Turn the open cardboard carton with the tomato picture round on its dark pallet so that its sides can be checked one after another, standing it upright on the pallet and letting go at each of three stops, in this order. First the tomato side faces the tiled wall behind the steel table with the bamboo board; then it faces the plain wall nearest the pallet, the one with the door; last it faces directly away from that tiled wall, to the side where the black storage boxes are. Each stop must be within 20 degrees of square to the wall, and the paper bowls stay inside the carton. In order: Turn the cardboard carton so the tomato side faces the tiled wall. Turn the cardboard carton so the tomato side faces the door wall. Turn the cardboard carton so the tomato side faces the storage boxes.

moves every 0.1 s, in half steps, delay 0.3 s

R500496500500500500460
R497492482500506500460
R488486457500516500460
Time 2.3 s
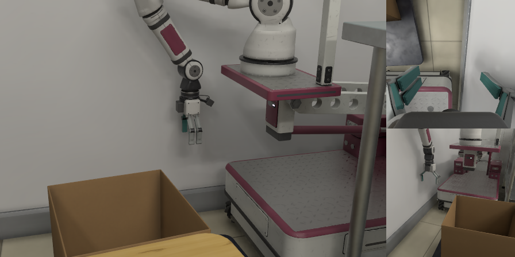C519 R501643645499600500469500595120e465507619

R480480429500526500460
R478474407500532500472
R481472397500536500500
R485472393500538500500
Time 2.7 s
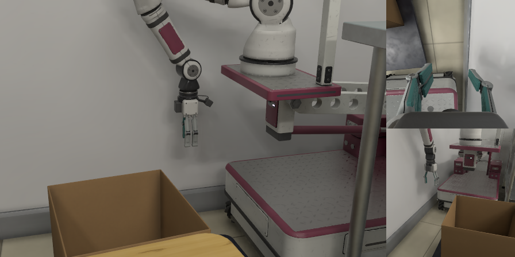C519 R499642639499600500478500597073e465504616

R489476395500538500500
R495476394500536500500e507470419
R499478394498536500500e511474419
R501480396498538500500
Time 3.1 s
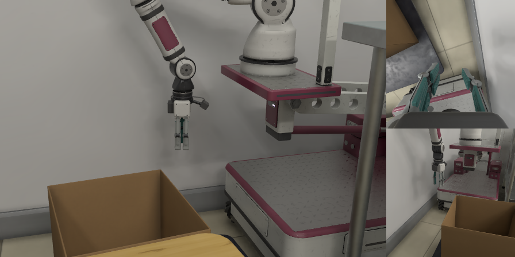C519 R495636616499600501505499600051e464496601

R507482395500538498500
R507484393500538500500
R509486395500536500500
R511488395498536500500
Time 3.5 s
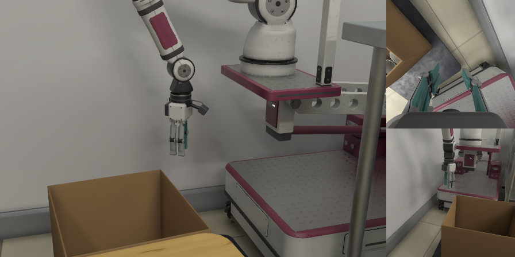C519 R495633593499600501534500594051e467490583

R512492397498538500500
R511496395500538500500
R512496397500536500500
R511496395498536500500
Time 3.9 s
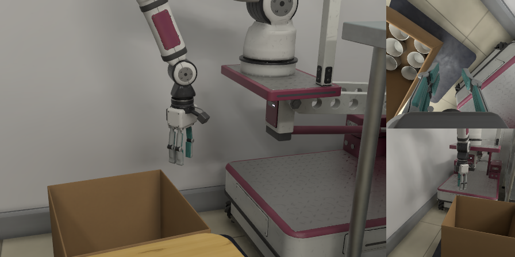C519 R497630569500600501559500581051e473485565

R510496397498538500500
R507498395500538500500
R504498407500532500500
R502496424500526500500
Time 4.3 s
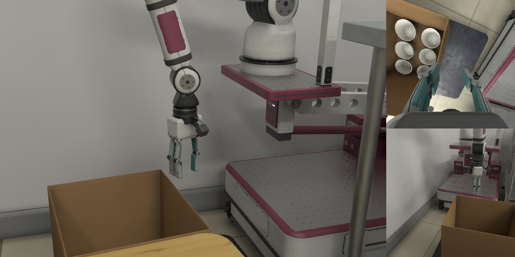C519 R499630546500600500580500560051e482483548

R500496452498518500500
R500496480
hold
hold
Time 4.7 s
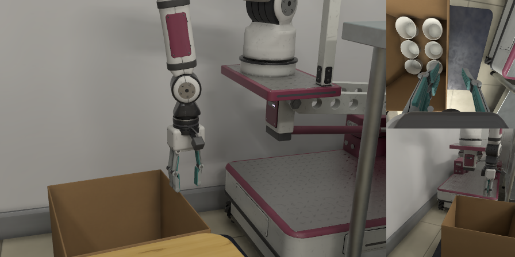C519 R500630527500600501592500540051e495482533

hold
hold
hold
R500494504
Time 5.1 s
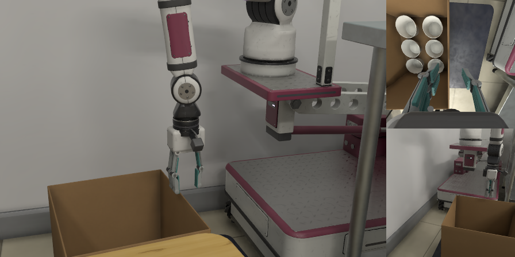C519 R500630525500600500592500539051e496482531

hold
R500494502
hold
R500496502
R500502502
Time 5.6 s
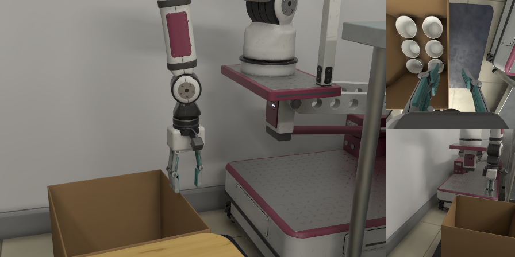C519 R500630526500600500592500539051e495481532

R498532500
R494568499
R494578499502500500500
R496564498500500500460
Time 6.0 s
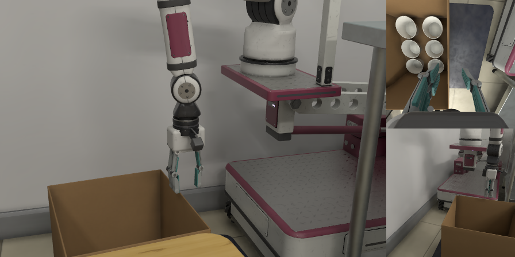C519 R499633526500600500592500539051e494484532

R498538498500500500460
R500516500500500500460
R500504500498500500460
hold
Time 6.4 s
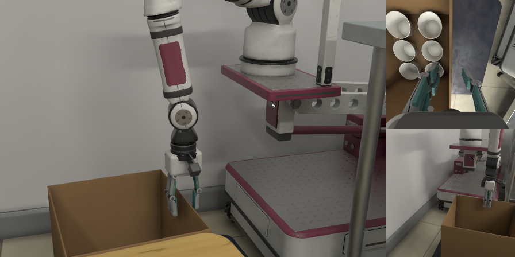C519 R498647526500600501592500539047e489498530

hold
hold
hold
hold
